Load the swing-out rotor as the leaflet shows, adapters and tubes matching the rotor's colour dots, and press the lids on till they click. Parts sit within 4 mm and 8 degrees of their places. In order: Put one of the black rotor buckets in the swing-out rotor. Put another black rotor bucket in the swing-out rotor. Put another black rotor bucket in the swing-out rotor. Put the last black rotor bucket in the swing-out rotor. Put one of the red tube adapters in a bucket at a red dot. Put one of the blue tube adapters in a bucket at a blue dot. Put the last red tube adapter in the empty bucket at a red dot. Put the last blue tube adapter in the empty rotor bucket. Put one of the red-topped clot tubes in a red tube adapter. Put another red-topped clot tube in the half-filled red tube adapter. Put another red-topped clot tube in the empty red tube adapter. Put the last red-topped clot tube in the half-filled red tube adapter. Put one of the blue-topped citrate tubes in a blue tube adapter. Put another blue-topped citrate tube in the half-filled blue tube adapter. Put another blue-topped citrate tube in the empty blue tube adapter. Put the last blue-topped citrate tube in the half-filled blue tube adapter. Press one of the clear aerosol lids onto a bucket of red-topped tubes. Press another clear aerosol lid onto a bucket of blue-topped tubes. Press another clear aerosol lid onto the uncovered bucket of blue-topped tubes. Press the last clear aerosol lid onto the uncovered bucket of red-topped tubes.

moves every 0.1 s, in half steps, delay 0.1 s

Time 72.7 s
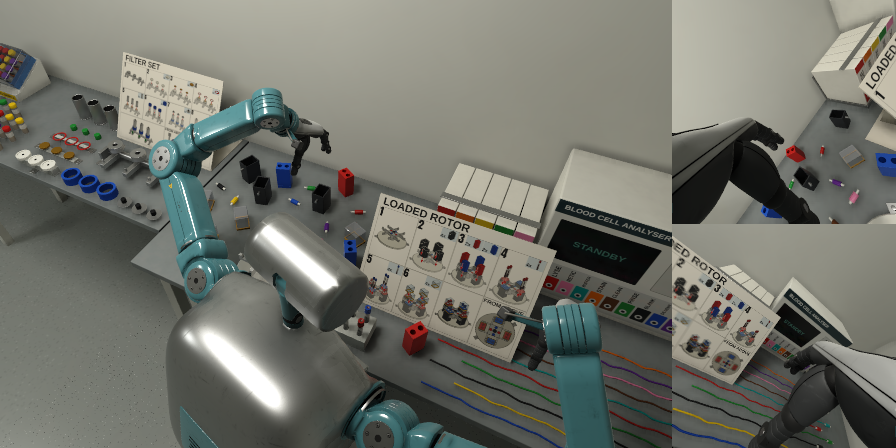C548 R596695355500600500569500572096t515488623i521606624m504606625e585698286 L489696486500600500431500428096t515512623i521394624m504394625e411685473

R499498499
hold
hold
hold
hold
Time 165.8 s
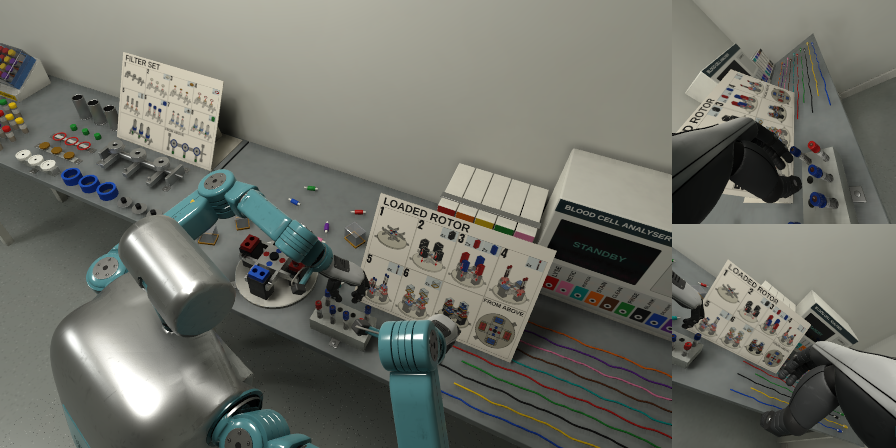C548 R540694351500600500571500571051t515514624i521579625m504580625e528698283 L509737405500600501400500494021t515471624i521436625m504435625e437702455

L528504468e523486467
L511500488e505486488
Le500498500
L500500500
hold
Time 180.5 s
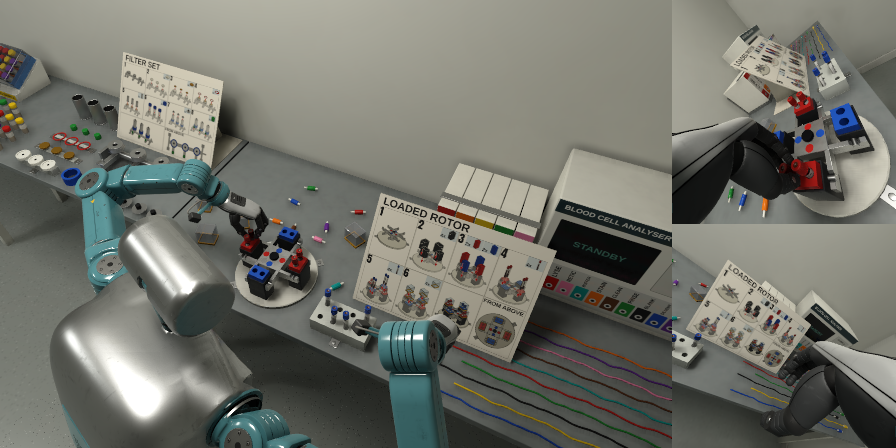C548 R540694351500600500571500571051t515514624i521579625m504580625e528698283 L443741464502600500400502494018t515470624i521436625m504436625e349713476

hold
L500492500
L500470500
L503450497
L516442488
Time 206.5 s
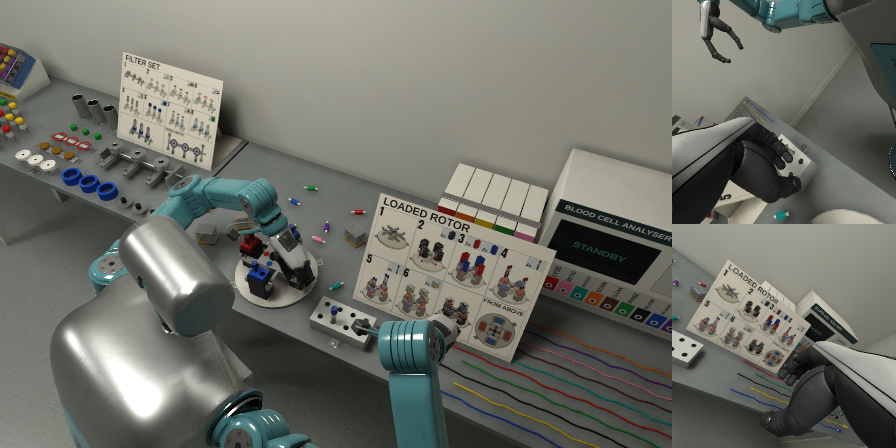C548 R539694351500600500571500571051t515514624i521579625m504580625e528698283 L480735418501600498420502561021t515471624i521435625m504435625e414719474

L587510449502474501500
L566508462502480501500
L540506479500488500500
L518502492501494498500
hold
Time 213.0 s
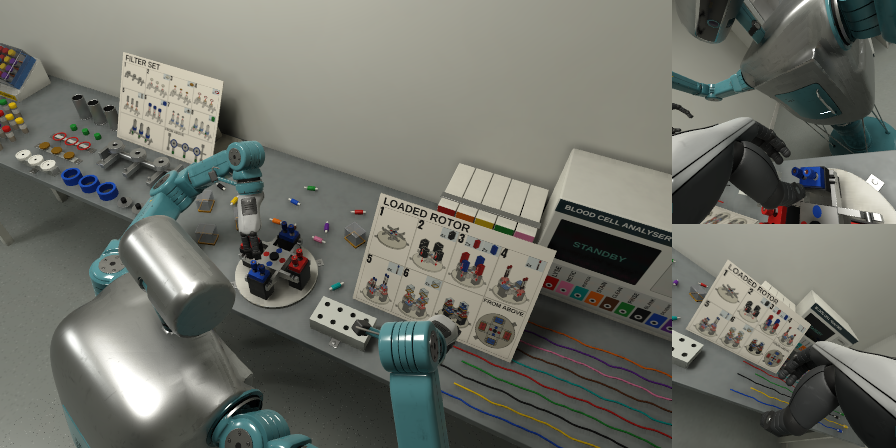C548 R540694351500600500571500571051t515514624i521579625m504580625e528698283 L446726446502600498477503597047t515484624i521421625m504422625e387720482

L430526607500448503500
L429532608502448501500
L429532608502448501500
L429532608502448501500
L429532608502446501500
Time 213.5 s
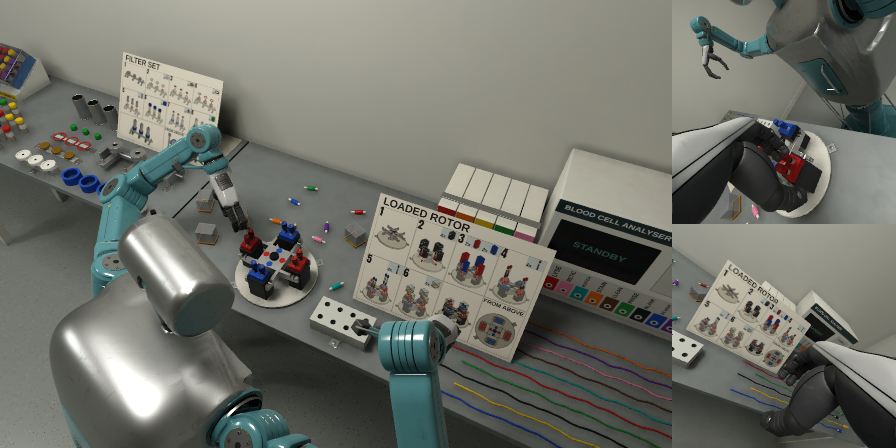C548 R539694351500600500571500571051t515514624i521579625m504580625e528698283 L427734474502600498435503576051t515486624i521420625m504420625e355721478

L429532608503446503500
L428532610502448504500
L429532608500448503500
L429534608502448501500
L430532604502448501500
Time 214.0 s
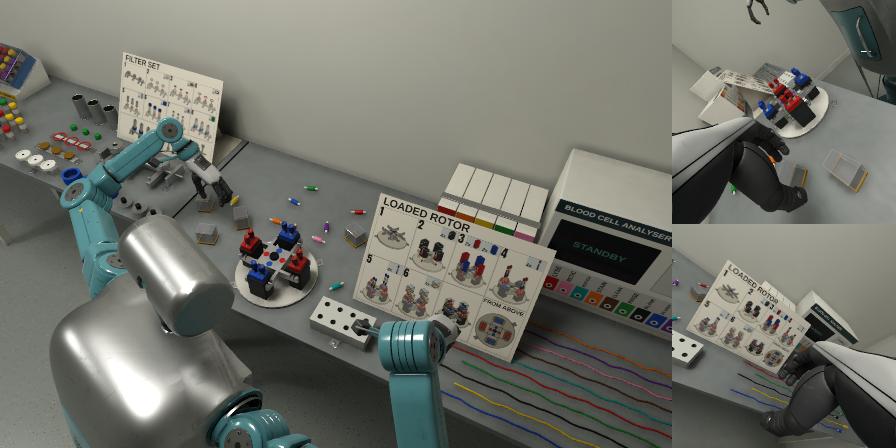C548 R540694351500600500571500571051t515514624i521579625m504580625e528698283 L409743503501600499407501536051t515486624i521420625m504420625e338717470

L436530598503452503500
L452532575502462501500
L470536546502478501500
L487530521502490501500
hold
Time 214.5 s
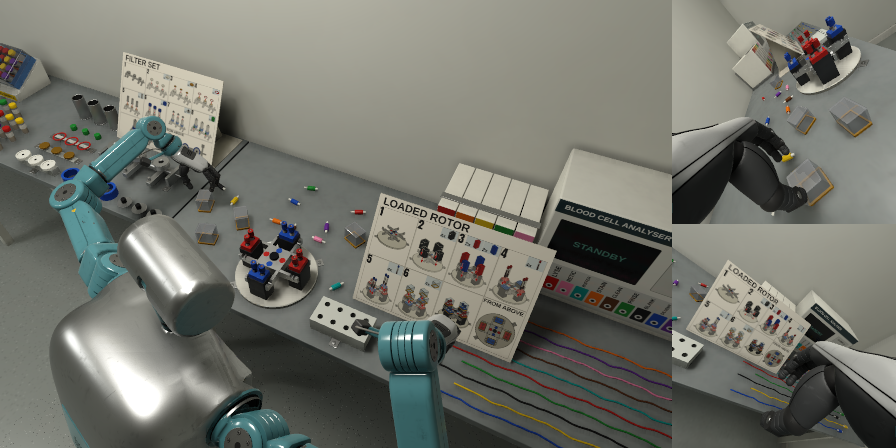C548 R540694351500600500571500571051t515514624i521579625m504580625e528698283 L397751520500600499400500509051t515486624i521420625m504420625e335716468

hold
L501500498
hold
L501506498
L504522498500502500500
L504538498500504497500
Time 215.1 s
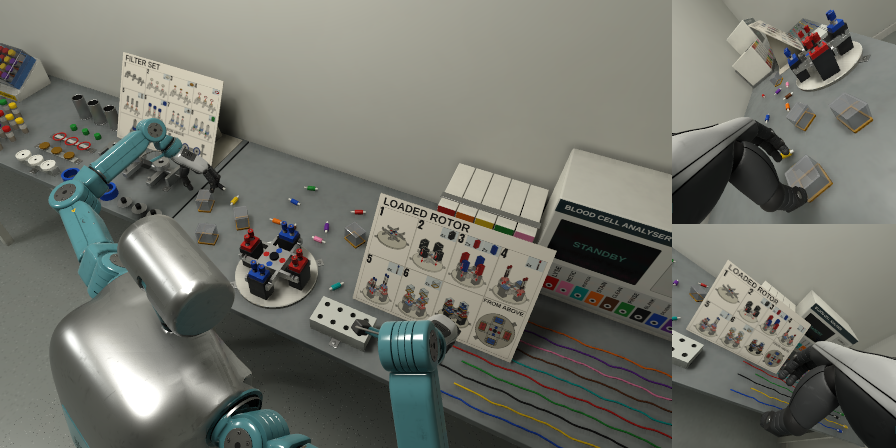C548 R540694351500600500571500571051t515514624i521579625m504580625e528698283 L397752520500600500400500508051t515486624i521420625m504420625e335716468

L503544500
L502540501t500495500i500503500m500503500
L500526500t500494500i500505500m500505500
L501514498t500494500
Lt500496500i500504500m500505500
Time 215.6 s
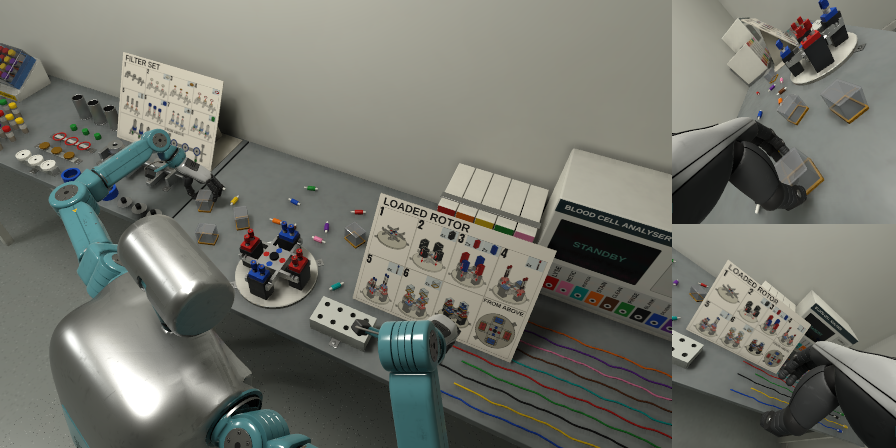C548 R540694351500600500571500571051t515514624i521579625m504580625e528698283 L398762520501600500400501510043t515481624i521423625m504424625e334717467

Lt500496500i500505500m500505500
Lm500505500
Lt500501500i500501500m500499500
Lt501488498i500506499m500503499
Lt502475494i499514497m500507498
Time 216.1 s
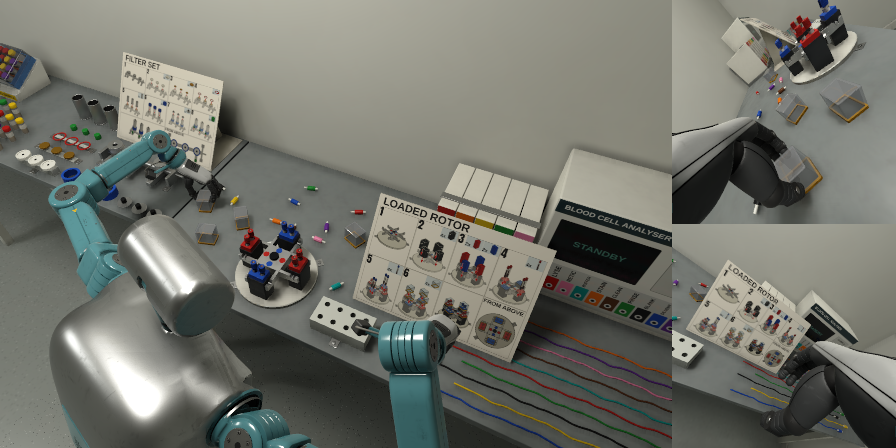C548 R540694351500600500571500571051t515514624i521579625m504580625e528698283 L398762520501600500400501510038t515480625i521427625m504427625e334717467

Lt503467489i499520494m501511496
L500484500
L501458498t503469489i500522494m501513496
L512432486500504500500
L526416464500508500500
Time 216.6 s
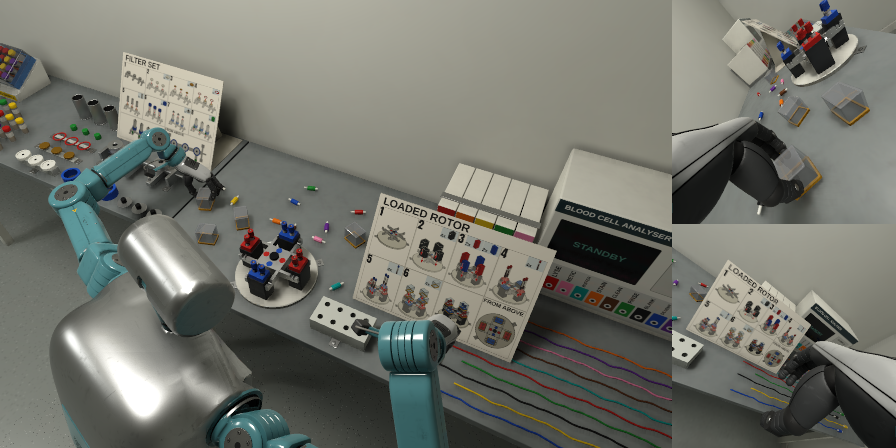C548 R540694351500600500571500571051t515514624i521579625m504580625e528698283 L398756519501600500401501510034t516477624i521428625m505428625e335716468

L544418440500510500500
L561436421500514500500
L572450409500518500500e512498511
L576456404500518500500
L574456403498518499500
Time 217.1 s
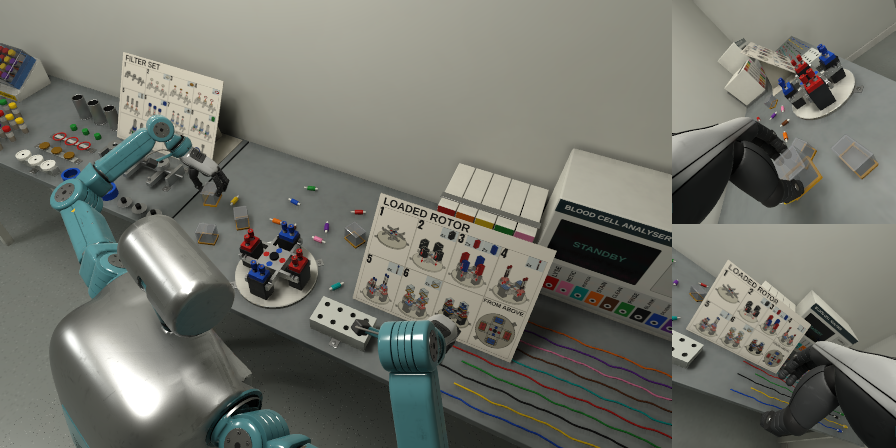C548 R540694351500600500571500571051t515514624i521579625m504580625e528698283 L413739501501600501403500522034t516477624i522428625m505428625e338716470

L574458403498518499500
L573458405498518499500
L575458406498518499500
L572460409498516499500
L567464415498516499500e577494528
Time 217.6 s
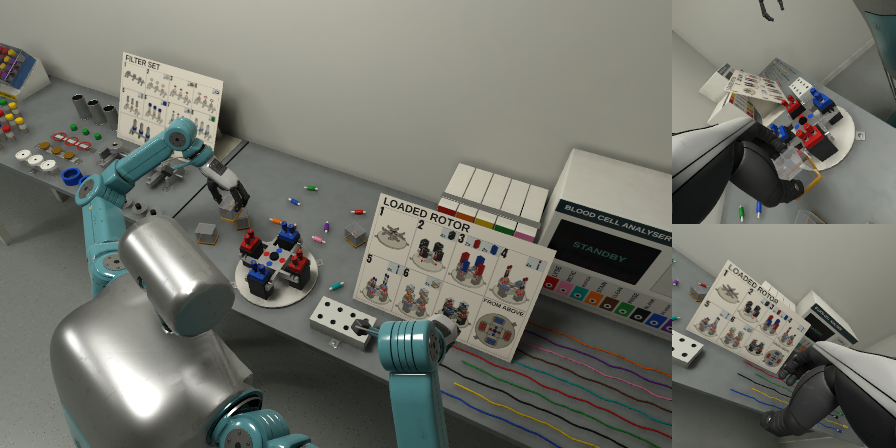C548 R540694351500600500571500571051t515514624i521579625m504580625e528698283 L432727475501600500407501538034t516477624i522428625m505428625e355719478

L551480433498512499500e561494519
L533504457498508499500e535502509
L517528478
L507540492500502500500
L501546498
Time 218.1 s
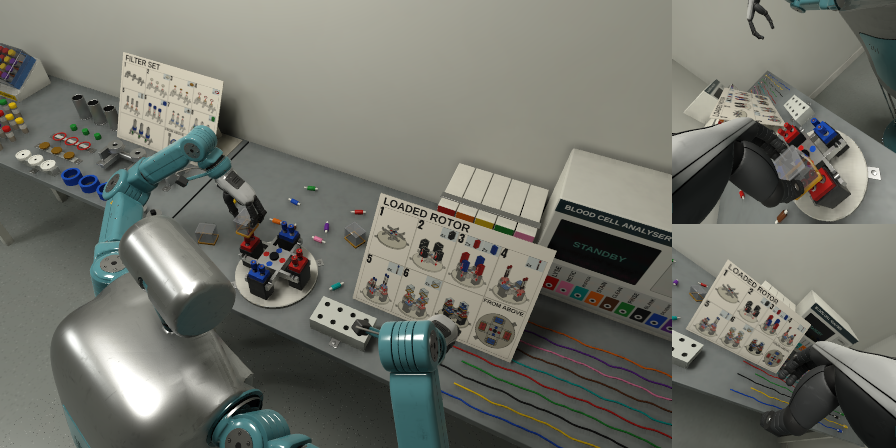C548 R540694351500600500571500571051t515514624i521579625m504580625e528698283 L442726462501600500411501545034t516477624i522428625m505428625e363719481

L500544500
L500532500
L500514500
hold
hold
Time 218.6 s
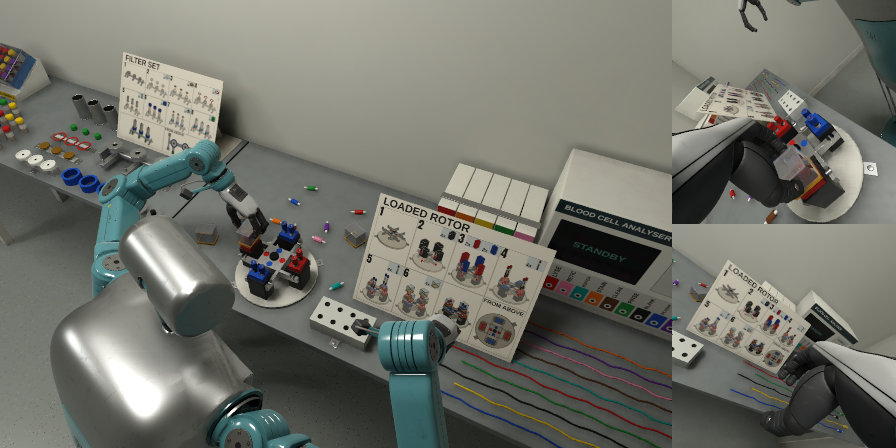C548 R540694351500600500571500571051t515514624i521579625m504580625e528698283 L442735462501600500411501545034t516477624i522428625m505428625e360722480

L499500502
L499504502498500499500
L497510503498500496500
L499510502
L498510499
L500510500
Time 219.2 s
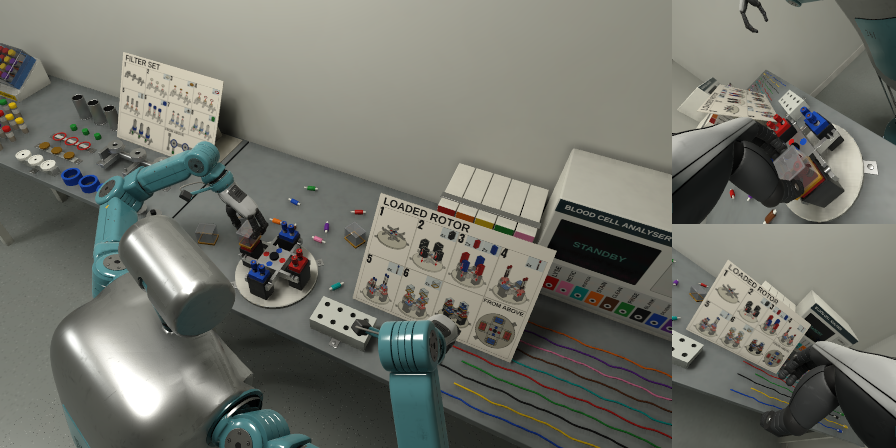C548 R539694351500600500571500571051t515514624i521579625m504580625e528698283 L442737463503600499411503545034t516477624i522428625m505428625e358723479

L500510500
L500508500
L500508500
L500510500
L500510500
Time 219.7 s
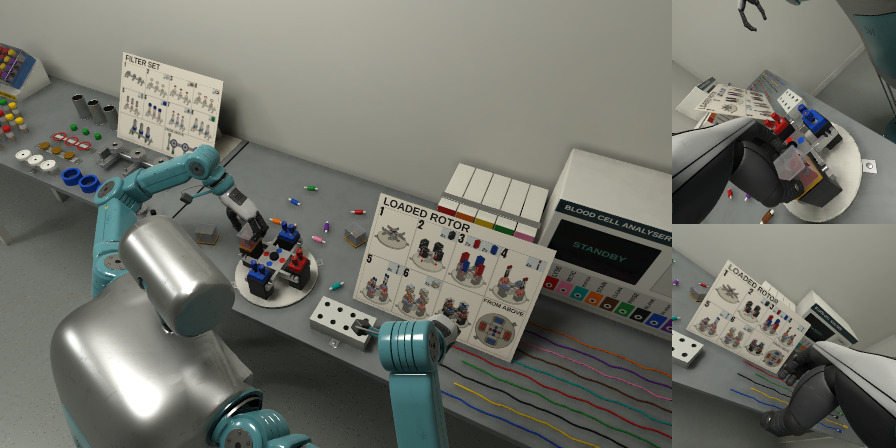C548 R540694351500600500571500571051t515514624i521579625m504580625e528698283 L442739462503600499411503545034t516477624i522428625m505428625e356723478

hold
L500500500
hold
hold
hold
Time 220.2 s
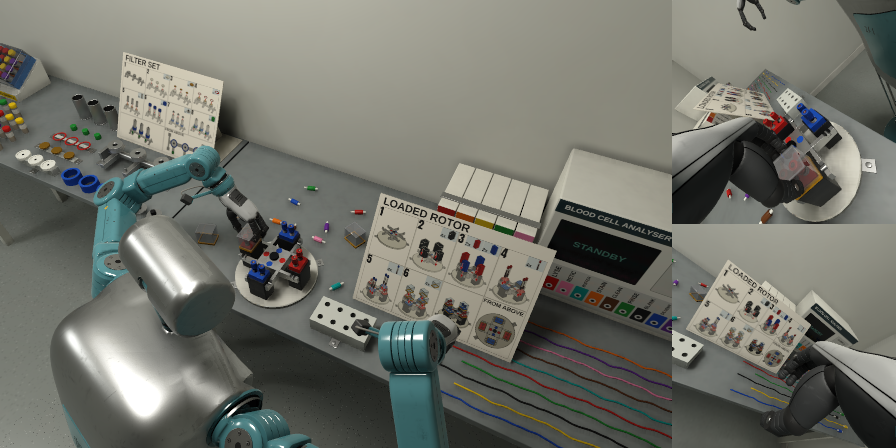C548 R540694351500600500571500571051t515514624i521579625m504580625e528698283 L442740462503600499411503545034t516477624i522428625m505428625e356724478

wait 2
L500502503
L500508503t504466487i498523493m500513496
L500516500t504465487
L500522500i499524493m500514496
L500526503i500524492
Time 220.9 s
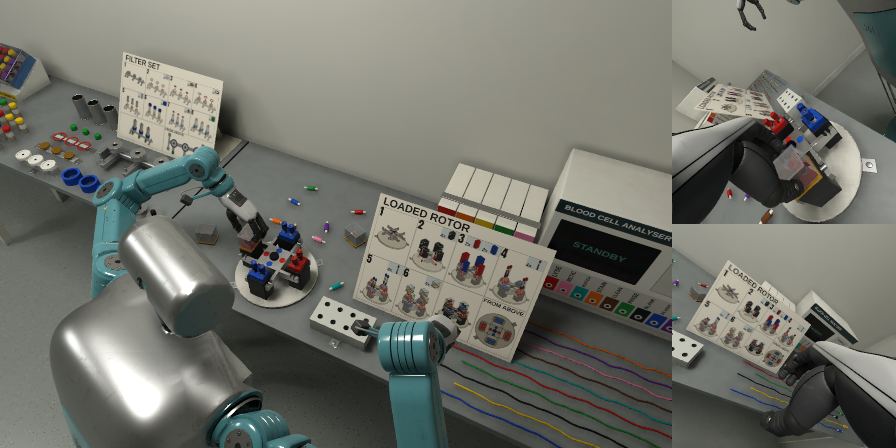C548 R539694350500600500571500571051t515514624i521579625m504580625e528698283 L442740462504600500411503545033t516476624i521428625m504428625e356724478

L500528503
hold
hold
L500512503
L500502503t502472491i499518495m500510497
L502500501t500490498i499506499m500503499
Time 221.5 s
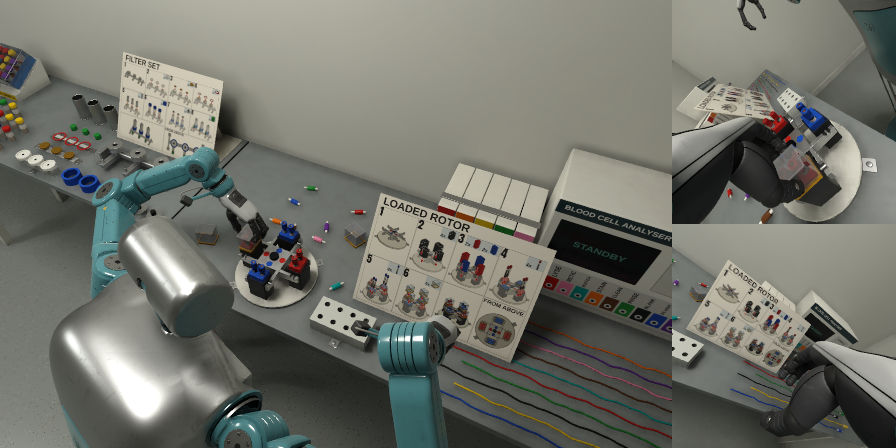C548 R539694350500600500571500571051t515514624i521579625m504580625e528698283 L442740462503600500411503545033t517477624i522429625m505429625e356724478

Lt499500500i500499500m500499500
L499500502t500501500i500499500m500499500
Lt500501500i500498500m500498500
Lt500502500i500498500m500498500
Lt499506500i500495500m500495500
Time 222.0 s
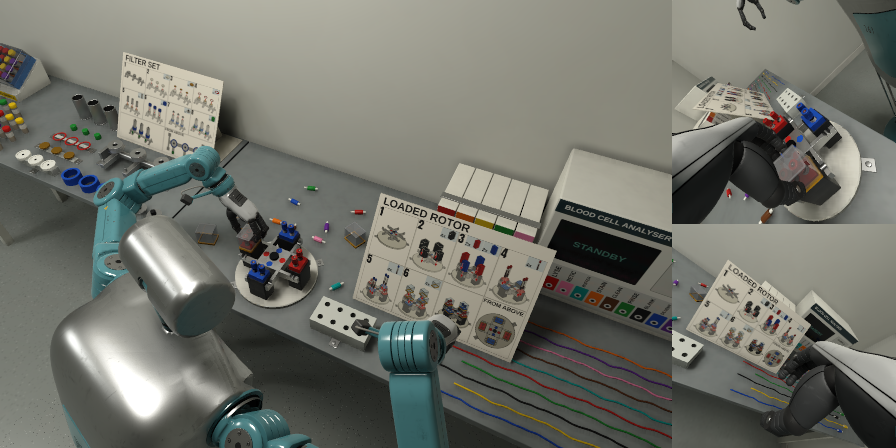C548 R540694351500600500571500571051t515514624i521579625m504580625e528698284 L442740463503600499411503545038t517480624i522426625m505427625e356724478

Li500495500m500495500
Lt499503500i499497500m500498500
Li499500500
hold
L501490498
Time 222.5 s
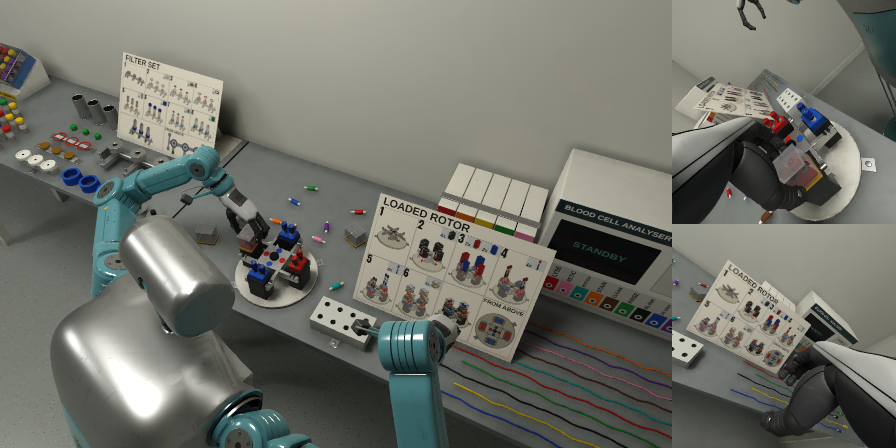C548 R540694351500600500571500571051t515514624i521579625m504580625e528698283 L442740463503600499411503545048t516485624i521422625m505422625e356724478

L500468500
L496448505t499504500i500496500m499495500
L485442511500496500500t499508500i500492500m499492500
L466454521499492502500
L437484538500484503500m500496500
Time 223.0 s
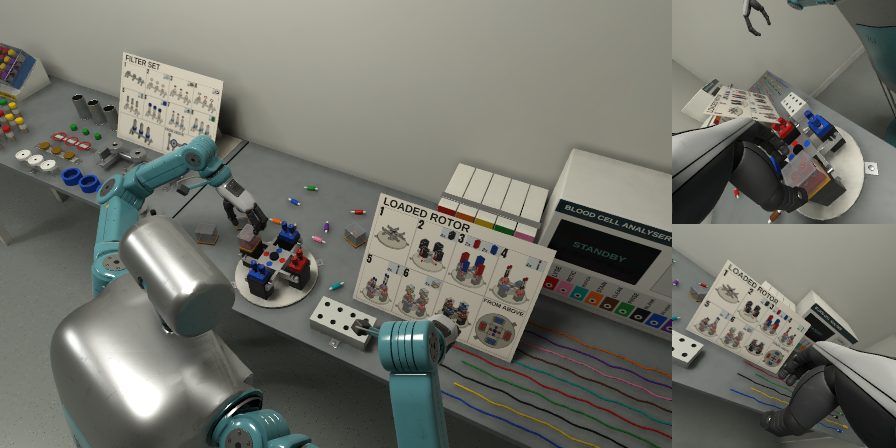C548 R540694351500600500571500571051t515514624i521579625m504580625e528698283 L440731464503600500410503544054t515488624i521418625m504418625e359721479

L416512554500480503500
L402526560500478503500
L398532562500476503500
L403540559500478503500
L417550552500480503500e424448428
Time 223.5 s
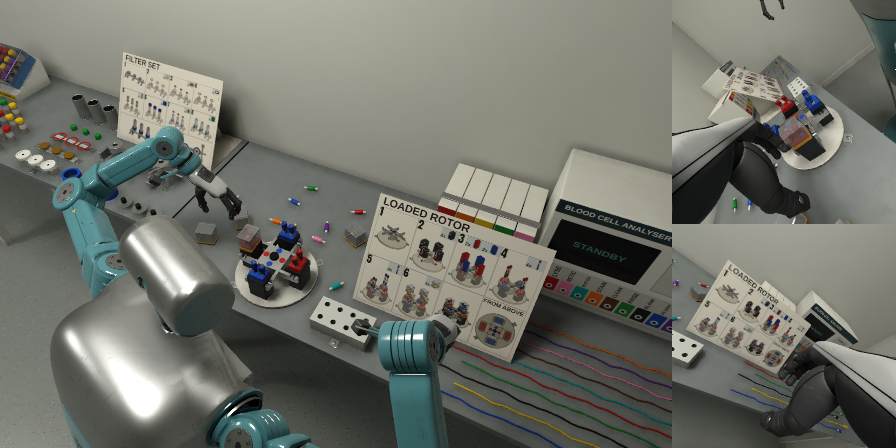C548 R539694351500600500571500571051t515514624i521579625m504580625e528698283 L416734479501600500403501525063t515492624i521414625m504414625e329710463

L440562538502486501500e454462446
L465568522502492501500
L484566510
L495548503
L499524502
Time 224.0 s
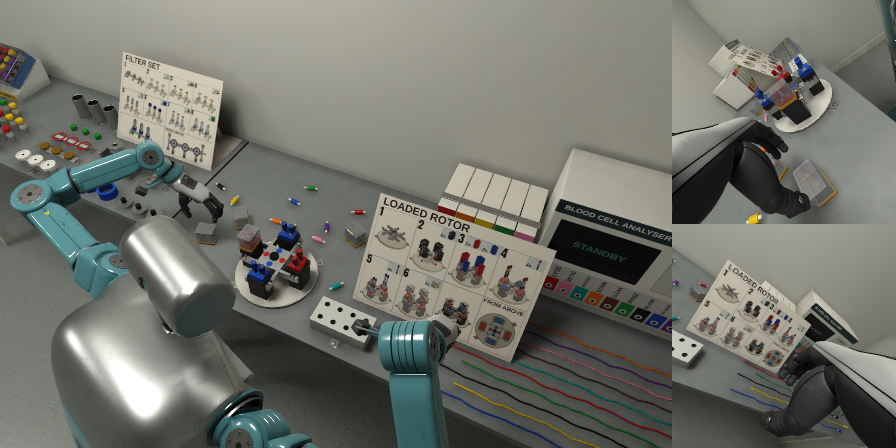C548 R540694351500600500571500571051t515514624i521579625m504580625e528698284 L405750486500600500401500517063t515492624i521414625m504414625e322704455

hold
hold
hold
L503520497500498500500
L504538495500496500500
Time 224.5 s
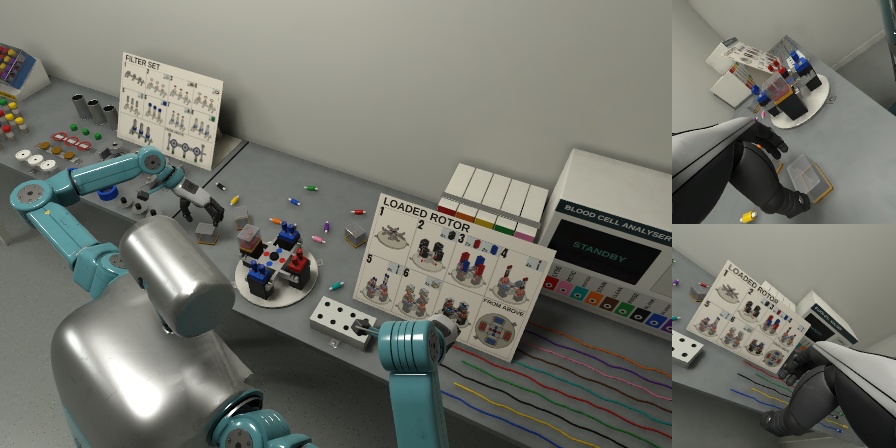C548 R539694351500600500571500571051t515514624i521579625m504580625e528698284 L405753486500600500401500516063t515492624i521414625m504414625e322704455

L503546497
L501540498t500497500i500504500m500503500
L501528498t500494500i500506500m500505500
L500514500m500505500
L500506500t500495500i500505500m500505500
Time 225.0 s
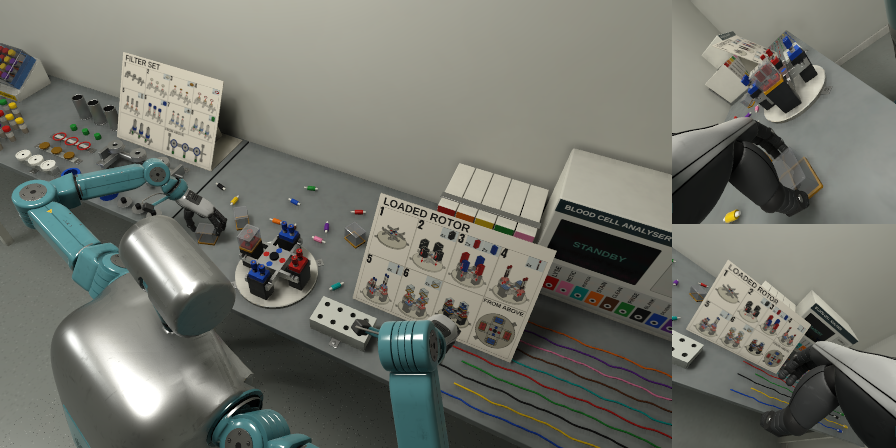C548 R540694351500600500571500571051t515514624i521579625m504580625e528698284 L405761485500600500401500515056t515489624i521419625m504418625e322704455

Lt500496500i500505500m500505500
Lt500496500i500505500m500505500
Lt501500500i500501500m501500500
Lt501487498i500506499m500503499
Lt502474495i500514497m500507498
Lt502467492i499520496m500510498
L500484500m500510497
